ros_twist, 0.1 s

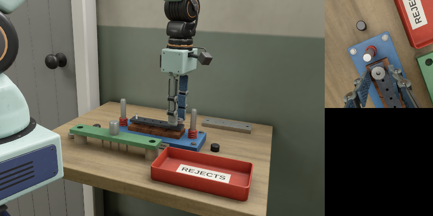R 482 -57 84, 0 -1 -100, -98 -18 0, 39. Base. Camera -134 -499 355, 74 59 -31, 63 -77 3

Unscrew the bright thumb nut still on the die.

twist: {linear: {x: 0.002, y: 0.000, z: 0.003}, angular: {x: 0.02, y: 0.00, z: -2.13}}
gripper: {position: 0.039}
cmd_vel: {linear: {x: 0.000, y: 0.000}, angular: {z: 0.00}}
